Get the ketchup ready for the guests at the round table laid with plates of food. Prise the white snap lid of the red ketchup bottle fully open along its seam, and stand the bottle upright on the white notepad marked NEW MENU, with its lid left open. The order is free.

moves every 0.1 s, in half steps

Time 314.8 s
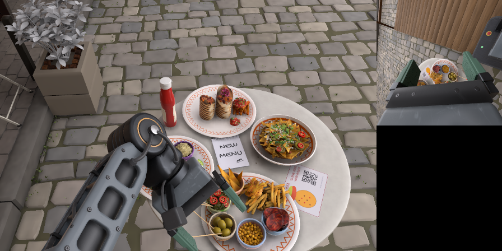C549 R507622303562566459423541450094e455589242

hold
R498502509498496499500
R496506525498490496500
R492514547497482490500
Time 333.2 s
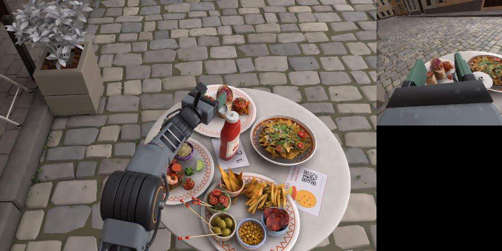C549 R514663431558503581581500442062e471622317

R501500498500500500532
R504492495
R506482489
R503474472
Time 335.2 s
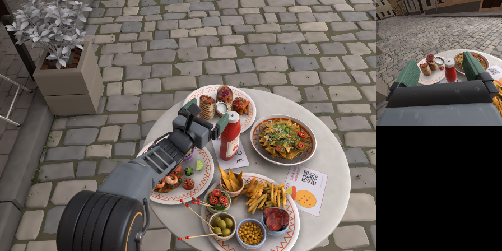C549 R509652400558503581581500442094e467600294

hold
hold
hold
hold
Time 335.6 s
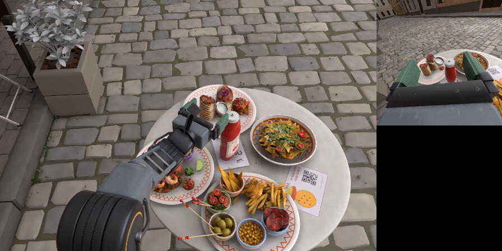C549 R509652400558503581581500442094e467600294

hold
hold
hold
hold
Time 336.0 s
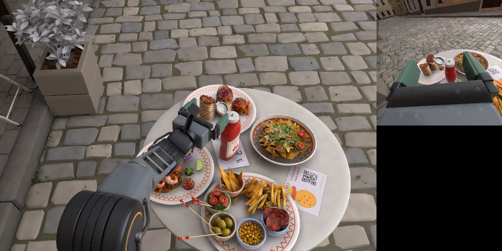C549 R509652400558503581581500442094e467600294

done
